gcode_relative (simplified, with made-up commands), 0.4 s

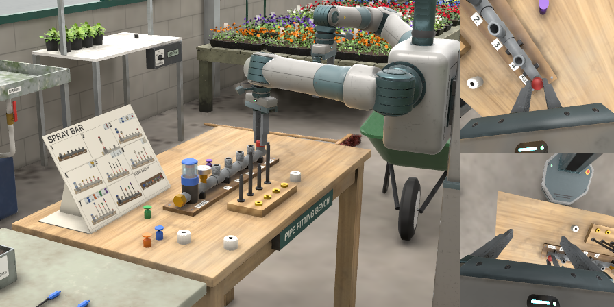R 441 -282 268, 0 0 -100, 0 100 0, 128. L 632 -177 84, 0 0 -100, 87 -50 0, 29. Base. Camera -354 2110 842, 41 -86 -31, -90 -44 0

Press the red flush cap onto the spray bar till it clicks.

T2 G91 G1 X0.3 Y-0.8 Z1.2 A0.0 B0.0 C0.0 S50.5
